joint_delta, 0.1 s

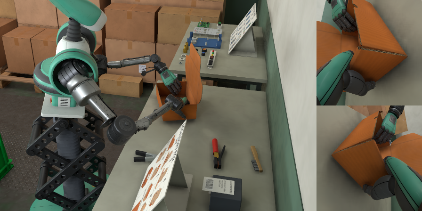R joints 49 40 -57 95 75 -38 -62, 558 -40 39, 50 15 -85, 2 98 19, 5, tips 15 36 124, 22 55 126, 4 57 126, -13 59 122, -27 62 109. L joints 26 37 -15 96 70 -63 -84, 563 214 34, 52 1 -85, -8 100 -4, 5, tips 12 -32 125, 20 -50 124, 4 -52 125, -13 -54 121, -27 -55 109. Torso joints 236. Base. Camera 157 -1586 993, 15 86 -49, 99 -16 2

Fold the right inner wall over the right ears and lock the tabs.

R533436498402578469384495t501516494i499490496m501494497r500498499l500499500 L476509518505482526528495t505481494i500506497m501505497r501503500l500502499 B500500500
